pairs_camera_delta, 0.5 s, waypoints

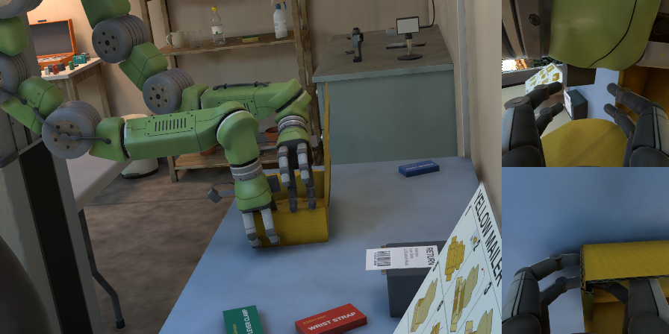R 36 150 1433, 28 90 34, 7 -37 93, 8, tips 19 -13 128, 18 11 129, -18 12 128, -18 -12 129. L 93 50 1368, 4 77 -64, 21 62 76, 66, tips 18 39 145, 18 -43 145, -18 -43 145, -18 38 145. Base. Camera 594, -13 -94 -30

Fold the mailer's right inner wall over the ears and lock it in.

R: position x=+1 y=+1 z=+0 rotation rx=+0.0 ry=-0.1 rz=+0.1 grip=+18 thumb thumb_x=+0 thumb_y=-7 thumb_z=+1 index index_x=+0 index_y=+10 index_z=+0 middle middle_x=+0 middle_y=+7 middle_z=+2 ring ring_x=+0 ring_y=-8 ring_z=+1 | L: position x=-1 y=+17 z=+7 rotation rx=-0.3 ry=+0.5 rz=+1.0 grip=+19 thumb thumb_x=+0 thumb_y=+19 thumb_z=+0 index index_x=+0 index_y=+0 index_z=+0 middle middle_x=+0 middle_y=+0 middle_z=-1 ring ring_x=+0 ring_y=+31 ring_z=-3 | base forward=+0 left=+0 turn_left=+0.0
